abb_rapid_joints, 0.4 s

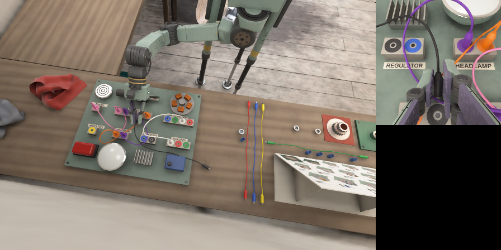R joints 101 70 -61 106 -102 78 -2, 667 -407 62, 69 -3 -72, -3 -100 0, 11. Torso joints 566. Base. Camera 932 -192 772, -35 -1 -94, -12 99 4
MoveAbsJ [101.2,69.9,-61.4,106.1,-102.5,77.8,-2.0], vmax, fine, tool0;
g_MoveTo 11.0;
Set_torso [565.7];
Set_base [0.0,0.0,0.0];

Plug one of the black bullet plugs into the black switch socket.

MoveAbsJ [102.9,70.1,-60.6,107.7,-101.1,79.0,-2.0], vmax, fine, tool0;
g_MoveTo 8.6;
Set_base [0.1,-0.1,0.0];
